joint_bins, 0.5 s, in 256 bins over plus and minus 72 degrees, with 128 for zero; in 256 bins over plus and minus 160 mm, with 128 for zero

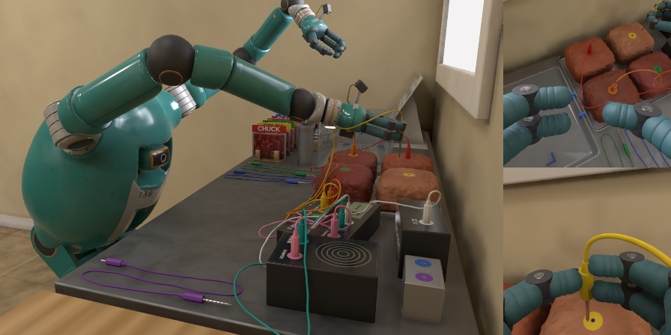R joints 145 42 -120 79 27 -36 -153, 802 -15 188, 95 24 -22, 22 -97 -9, 4, tips 0 -12 130, 12 8 131, -12 10 131. L joints 145 92 -75 89 -72 75 -83, 598 289 349, 66 -35 -67, -47 -88 0, 22, tips 0 20 130, 12 -19 131, -12 -20 131. Torso joints 354. Base. Camera 803 -980 346, -34 91 -26, 94 34 -1

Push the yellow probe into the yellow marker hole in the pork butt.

125 123 124 116 127 139 121 0 128 128 128 128 128 128 128 128 128 128 128 128 128 128 128 128 44 128 128 128 128 128 128 128 128 128 128 128 128 128
